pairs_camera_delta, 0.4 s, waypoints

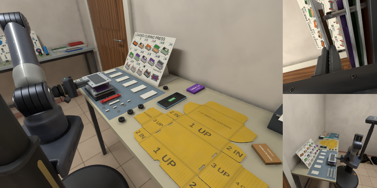R -310 -69 858, 80 -36 48, 7 85 51, 3. Base. Camera 445, -7 -86 -51

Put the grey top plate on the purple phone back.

position x=+1 y=+8 z=+5 rotation rx=+0.1 ry=+0.1 rz=-0.2 grip=-3 | base forward=+0 left=+0 turn_left=+0.0
